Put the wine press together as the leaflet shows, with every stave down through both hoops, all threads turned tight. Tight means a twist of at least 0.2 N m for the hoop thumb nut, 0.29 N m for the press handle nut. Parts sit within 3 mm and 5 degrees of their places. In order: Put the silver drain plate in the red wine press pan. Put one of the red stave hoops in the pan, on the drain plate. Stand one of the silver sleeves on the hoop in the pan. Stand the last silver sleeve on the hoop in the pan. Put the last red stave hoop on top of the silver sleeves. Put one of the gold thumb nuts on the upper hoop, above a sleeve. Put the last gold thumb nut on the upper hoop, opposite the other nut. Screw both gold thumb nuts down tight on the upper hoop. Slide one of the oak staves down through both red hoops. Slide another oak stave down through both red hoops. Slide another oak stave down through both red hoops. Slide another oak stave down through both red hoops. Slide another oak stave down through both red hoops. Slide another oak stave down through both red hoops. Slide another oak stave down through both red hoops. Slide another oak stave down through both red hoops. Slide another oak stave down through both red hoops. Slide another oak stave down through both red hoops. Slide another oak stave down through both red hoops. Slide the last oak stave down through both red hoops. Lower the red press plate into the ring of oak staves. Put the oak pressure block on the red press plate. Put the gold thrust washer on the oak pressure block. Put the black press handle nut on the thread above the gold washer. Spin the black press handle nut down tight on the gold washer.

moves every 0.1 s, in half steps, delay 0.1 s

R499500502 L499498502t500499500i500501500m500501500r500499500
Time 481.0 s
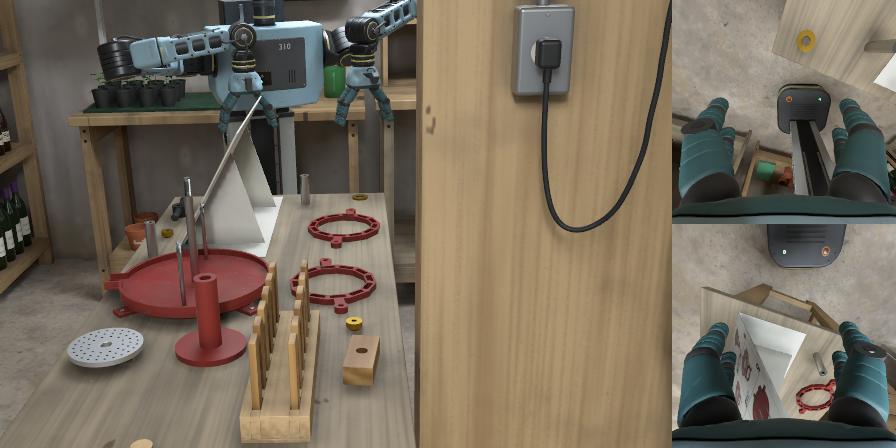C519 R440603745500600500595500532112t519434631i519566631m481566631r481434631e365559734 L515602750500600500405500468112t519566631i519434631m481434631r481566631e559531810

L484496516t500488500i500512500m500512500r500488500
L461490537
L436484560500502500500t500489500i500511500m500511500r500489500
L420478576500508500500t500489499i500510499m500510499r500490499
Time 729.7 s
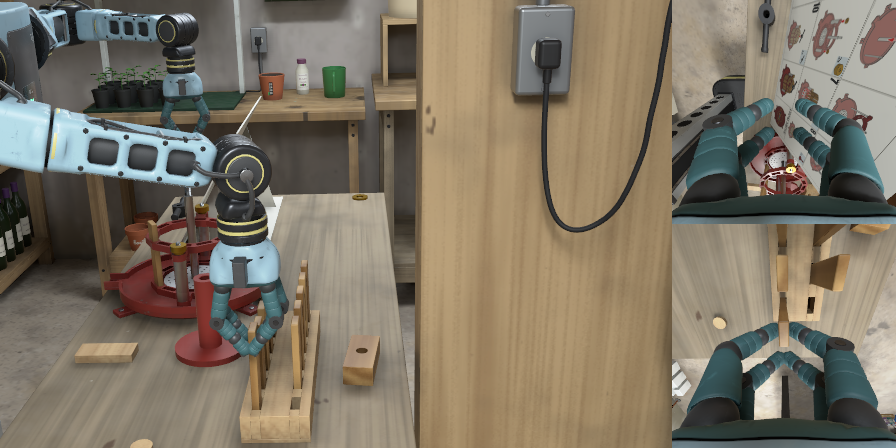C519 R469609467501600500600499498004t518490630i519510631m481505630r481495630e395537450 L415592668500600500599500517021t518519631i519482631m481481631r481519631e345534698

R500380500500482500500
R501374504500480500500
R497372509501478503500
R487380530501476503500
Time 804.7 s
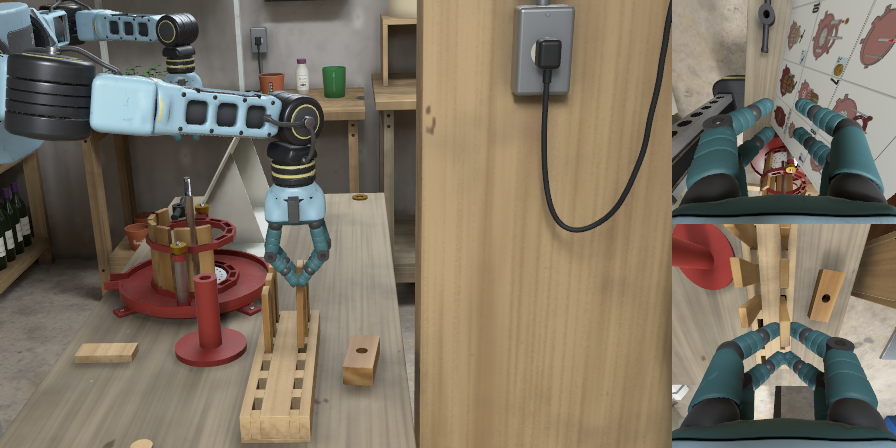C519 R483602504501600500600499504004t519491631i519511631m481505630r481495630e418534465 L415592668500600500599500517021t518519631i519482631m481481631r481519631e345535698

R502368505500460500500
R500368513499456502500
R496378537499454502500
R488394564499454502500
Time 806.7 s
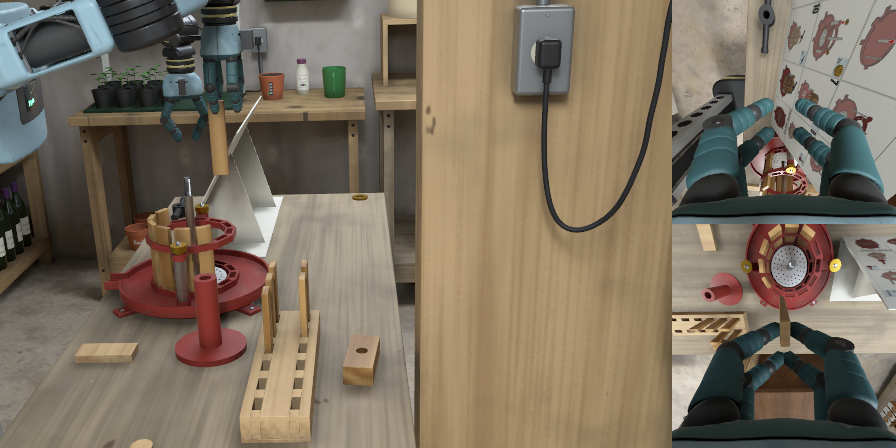C519 R446560586501600500495500600004t519491631i519511631m481505630r481495630e435515510 L415592668500600500599500517021t518519631i519482631m481481631r481519631e345534698

R401502582500456500500e495492579
R404522579502458501500e495506579
R422556566501458503500e499522563
R443586548501460503500
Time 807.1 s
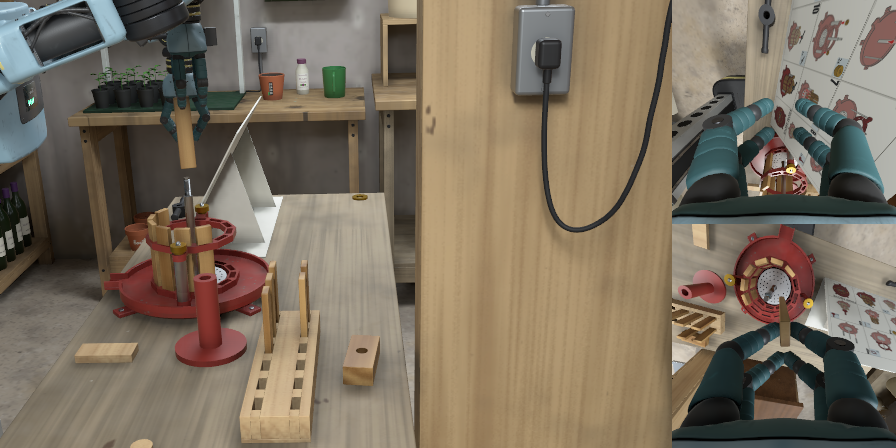C519 R429563600501600499468501595004t519491631i519511631m481505630r481495630e434515524 L415592668500600500599500517021t518519631i519482631m481481631r481519631e345534698

R468598525502468501500
R484588509502476501500
R494558500
hold
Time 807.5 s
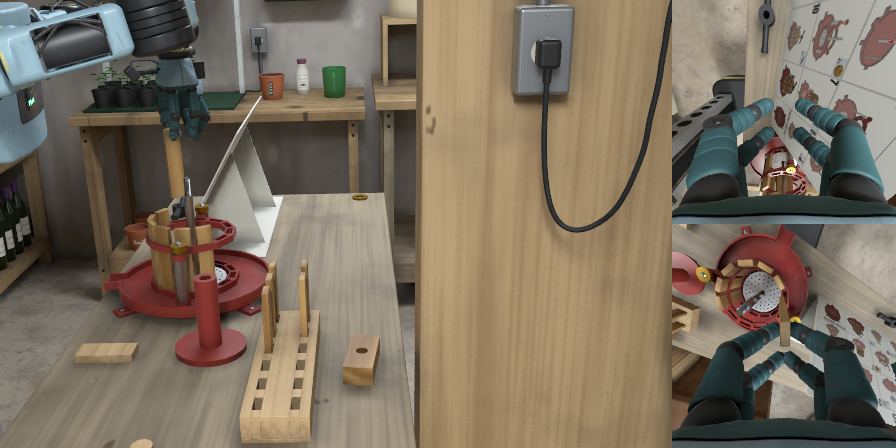C519 R425579604500600500453501588004t519491631i519511631m481505630r481495630e435522528 L415592668500600500599500517021t518519631i519482631m481481631r481519631e345534698

hold
R499500497
hold
hold
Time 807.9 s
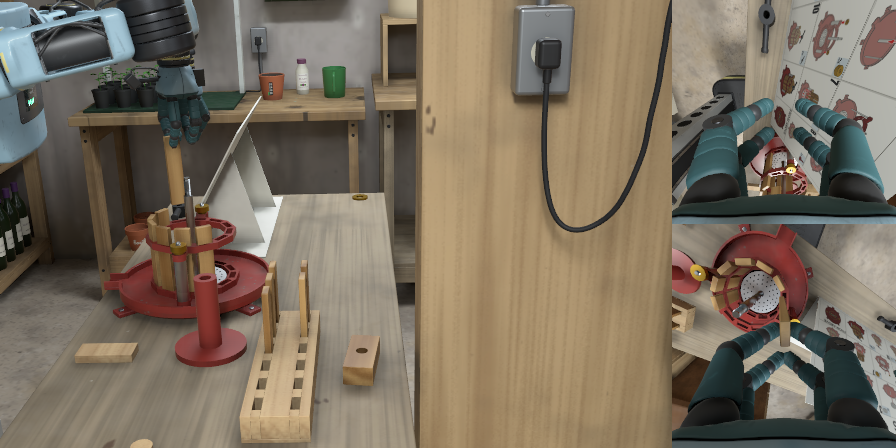C519 R425580604500600500452500588004t519491631i519511631m481505630r481495630e435522528 L415592668500600500599500517021t518519631i519482631m481481631r481519631e345534698

hold
R499498496
hold
R499498496
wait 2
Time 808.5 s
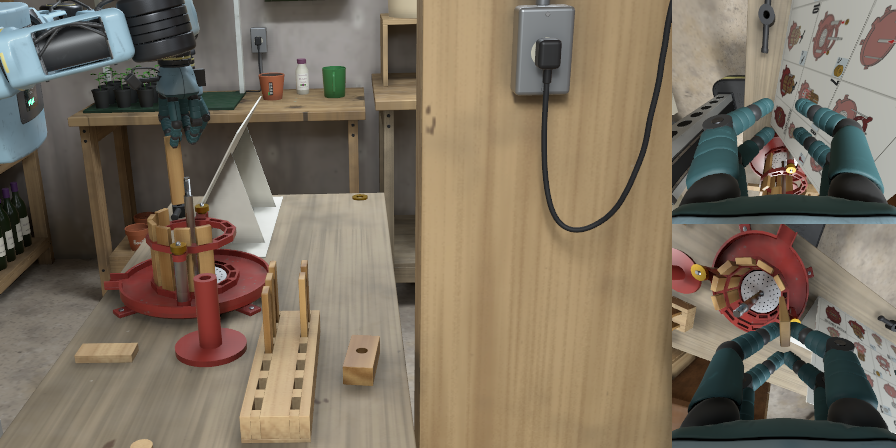C519 R426580604500600500452500588004t519491631i519511631m481505630r481495630e435522528 L415592668500600500599500517021t518519631i519482631m481481631r481519631e345534698

hold
R497500497
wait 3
R497514497506500502500
R495532496509498503500
R496544494509500503500
R496544494
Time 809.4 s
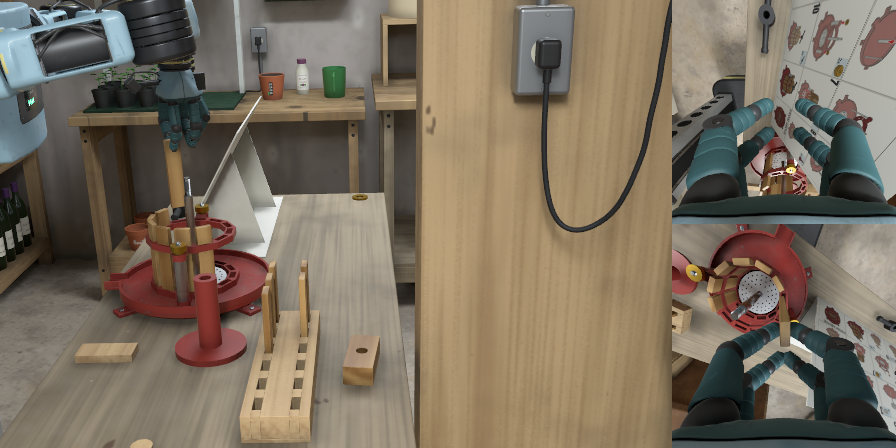C519 R425583604499600503452497588004t519491631i519511631m481505630r481495630e436525526 L415592668500600500599500517021t518519631i519482631m481481631r481519631e345534698

R497536497502500501500
R498528499
R498522499e499502502
R499518497e500500500
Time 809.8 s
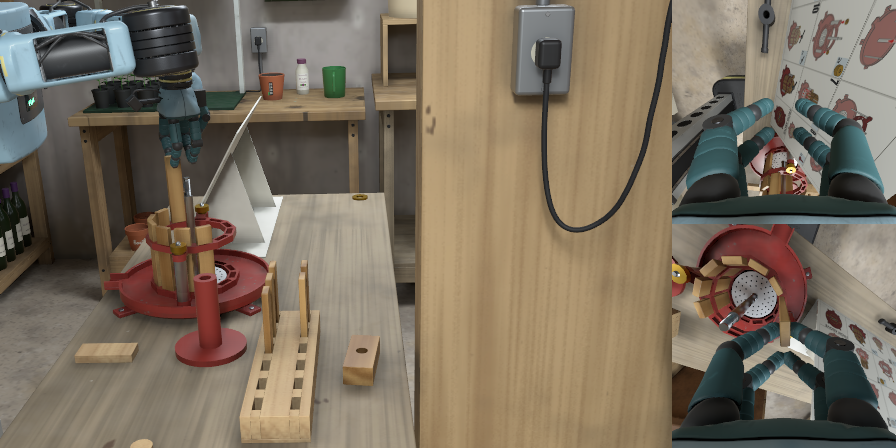C519 R425590604498600504452495588004t519491631i519511631m481505630r481495630e437528526 L415592668500600500599500517021t518519631i519482631m481481631r481519631e345534698

Rt500513494i500476487m500483490e500500500
R499504496
hold
R499500497
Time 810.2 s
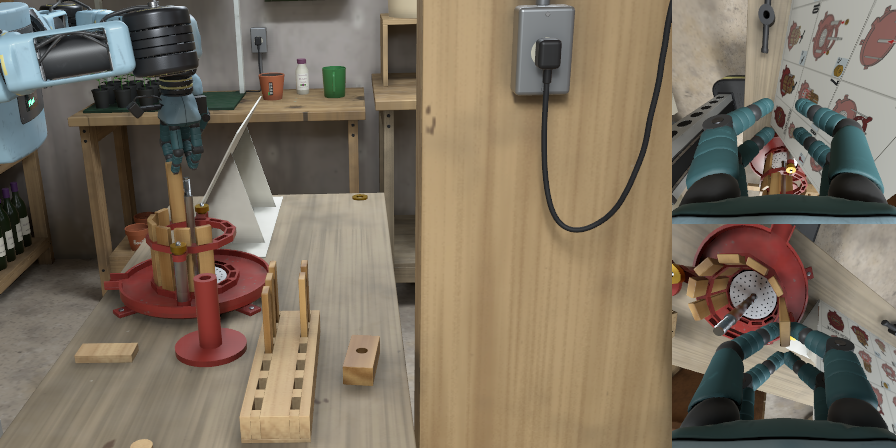C519 R425592603498600504452495588004t519491631i519511631m481505630r481495630e437528525 L415592668500600500599500517021t518519631i519482631m481481631r481519631e345534698

hold
hold
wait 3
R498520499
R497542501
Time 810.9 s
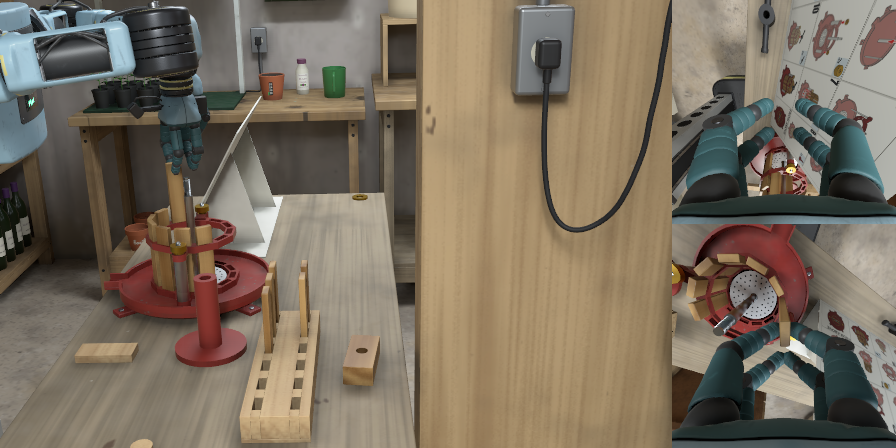C519 R425593604498600504452495588004t519491631i519511631m481505630r481495630e437529526 L415592668500600500599500517021t518519631i519482631m481481631r481519631e345534698

R496562501
R498570499
R497564497
R497552497
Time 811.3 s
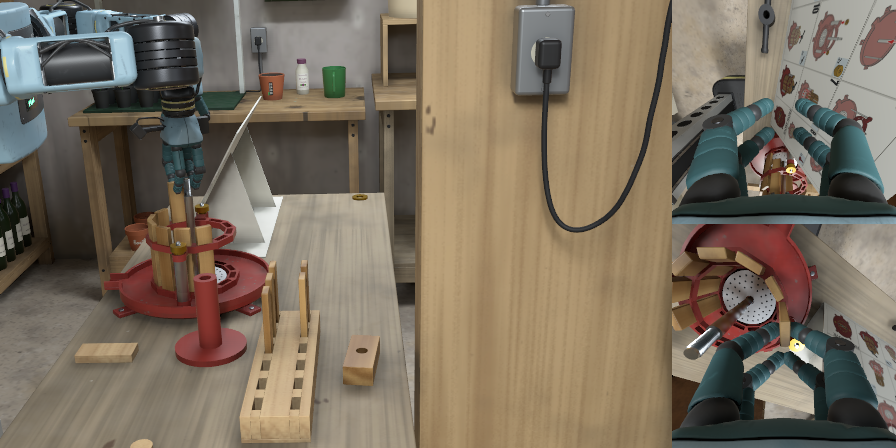C519 R425604604498600504452495588004t519491631i519511631m481505630r481495630e437535527 L415592668500600500599500517021t518519631i519482631m481481631r481519631e345534698

R497532497
hold
hold
hold
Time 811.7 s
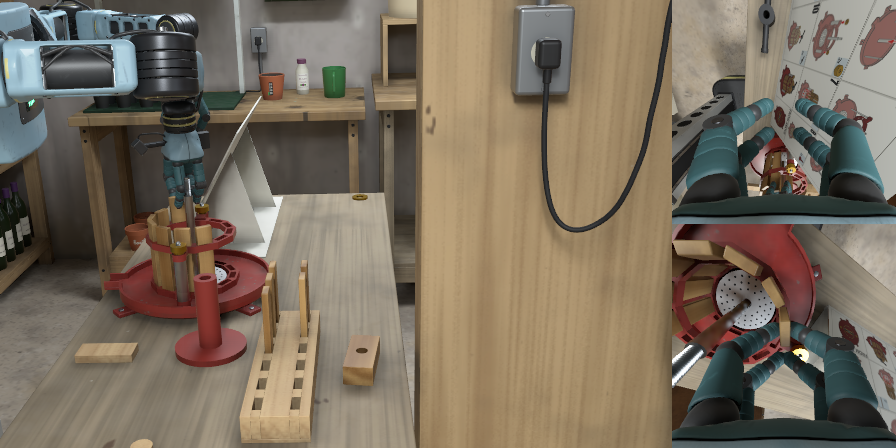C519 R425609604498600504452495588004t519491631i519511631m481505630r481495630e437537527 L415592668500600500599500517021t518519631i519482631m481481631r481519631e345534698

R499506496
R501514496
R501518498
R501518498
R499516497
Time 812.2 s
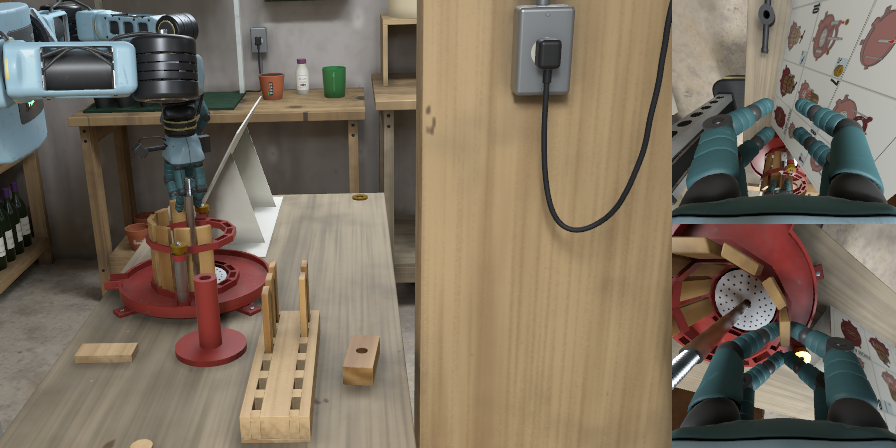C519 R425611604498600504452495588004t519491631i519511631m481505630r481495630e437538528 L415592668500600500599500517021t518519631i519482631m481481631r481519631e345534698

R499514497
hold
R497504497
hold
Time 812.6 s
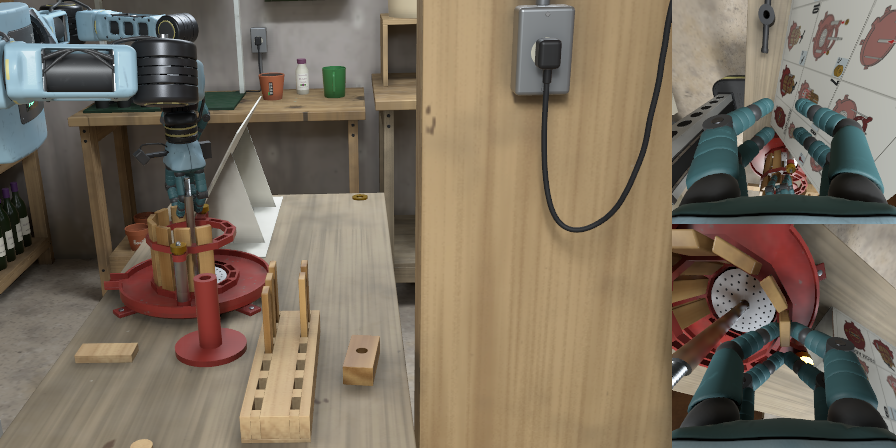C519 R425613604498600504452495588004t519491631i519511631m481505630r481495630e437539528 L415592668500600500599500517021t518519631i519482631m481481631r481519631e345534698

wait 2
Rt500510496i500482491m500487493r500513493
Rt500503499i500494498m500495498r500505498
Rt500499500i500501500m500501500r500499500
Rt500497500i500503500m500503500r500497500
Rt500495500i500505500m500505500r500495500
Rt500493500i500506499m500508500r500492500
